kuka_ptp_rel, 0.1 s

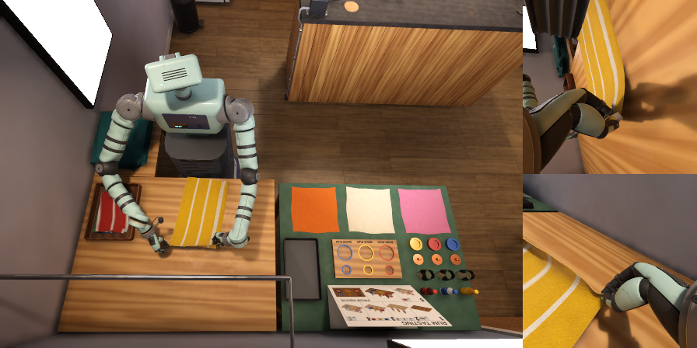R joints 48 37 -53 75 63 -45 60, 588 -110 66, -4 42 -91, 100 9 -1, 0, tips 13 38 102, 16 46 105, 4 43 103. L joints 49 17 -12 49 97 -103 -112, 585 135 64, 52 -30 -80, 73 65 23, 0, tips 13 -37 102, 17 -45 105, 4 -44 104. Torso joints 315. Base. Camera 768 288 1495, -37 4 -93, -1 100 4

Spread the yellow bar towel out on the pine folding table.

L: GRIP(0.4)
SET_base({forward 3.2, left 0.1, turn_left 0.00})
